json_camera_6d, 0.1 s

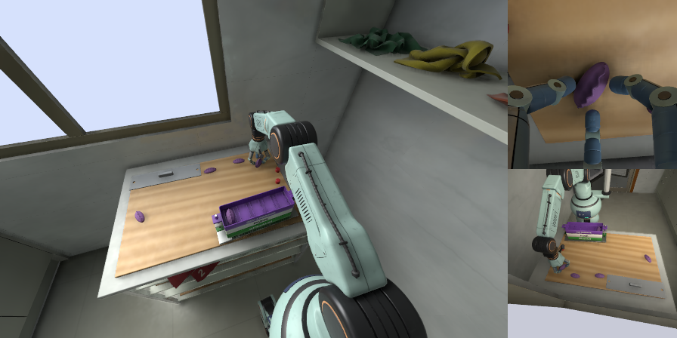R 24 -49 955, 2 66 75, -93 -27 26, 41, tips 0 -29 147, 25 15 147, -25 15 147. Base. Camera 1552, 0 -65 -76
{"arm": {"position": [0.024, -0.049, 0.955], "rotation": [-0.374, 0.700, -0.608, -0.927, -0.269, 0.261], "gripper": 0.041, "thumb": [0.000, -0.029, 0.147], "index": [0.025, 0.015, 0.147], "middle": [-0.025, 0.015, 0.147]}, "base": [0.000, 0.000, 0.000]}

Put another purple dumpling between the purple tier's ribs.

{"arm": {"position": [0.024, -0.042, 0.964], "rotation": [-0.366, 0.702, -0.610, -0.930, -0.263, 0.255], "gripper": 0.041, "thumb": [0.000, -0.029, 0.146], "index": [0.025, 0.015, 0.147], "middle": [-0.025, 0.015, 0.147]}, "base": [0.000, 0.000, 0.000]}
